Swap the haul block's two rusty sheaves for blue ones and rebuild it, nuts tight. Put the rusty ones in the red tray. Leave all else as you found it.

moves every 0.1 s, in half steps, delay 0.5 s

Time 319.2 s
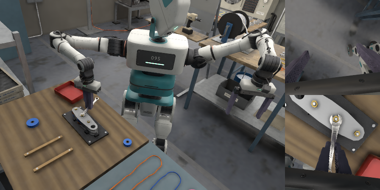C538 R450698467500600500406500535013e400629524 L634654425500600500401500511128e658590496

R495472505502490500500
R486458509500482500500
R464468525500480500500
R443488539500480500500
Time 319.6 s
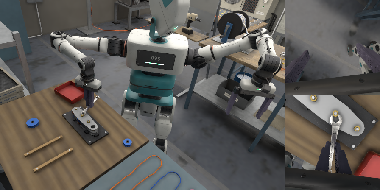C538 R450697471500600500406500535013e400630527 L634654425500600500401500511128e658591496

R433498545500478500500e512562578
R436504544502478502500
R455516531502478502500
R471530520502480502500
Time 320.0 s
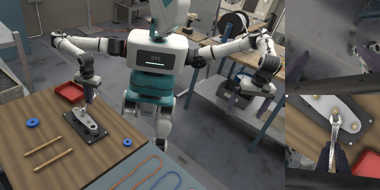C538 R448691473500600500404500526013e400633533 L634654425500600500401500511128e658590496

R486530509
R497524503500496500500e503498515
R500516500e500492508
R500508500
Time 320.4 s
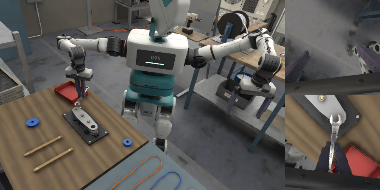C538 R434692483501600500400501508013e403645548 L634654425500600500401500511128e658590496

R500502498
hold
hold
R501500496
